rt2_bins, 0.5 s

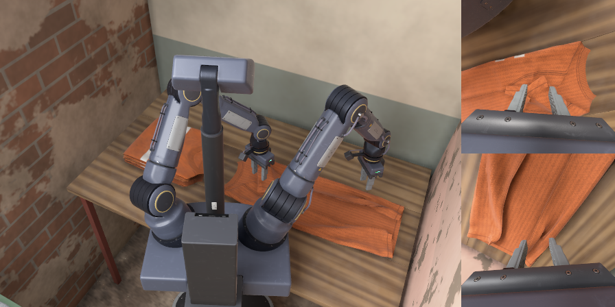R 307 -534 133, -6 -5 -100, 97 22 -7, 41. L 332 -137 132, -6 -4 -100, 72 68 -7, 40. Base. Camera -759 -82 1340, 70 4 -71, 5 -100 0

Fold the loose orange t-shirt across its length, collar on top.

0 161 164 139 126 140 192 154 125 141 132 125 141 194 155 128 128 128
